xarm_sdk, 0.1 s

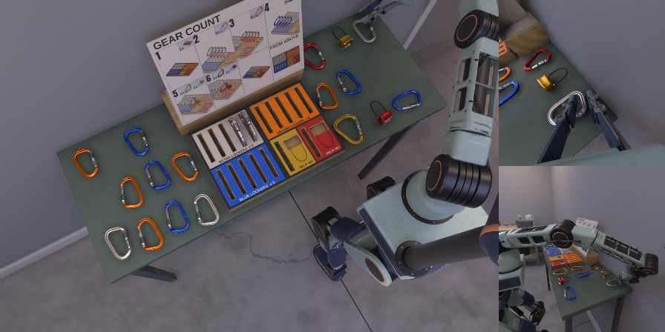R 651 -248 40, 26 60 -75, 92 -40 -1, 24. Base. Camera 33 536 1143, 28 -15 -95, -48 -88 0
arm.set_servo_cartesian([650.5, -247.7, 40.5, -179.6, -41.0, 66.2])
arm.set_gripper_position(148)
base.move(0.0, 0.0, 0.0)

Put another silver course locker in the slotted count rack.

arm.set_servo_cartesian([651.9, -247.3, 27.5, -179.7, -41.2, 66.2])
base.move(0.0, 0.1, 0.0)
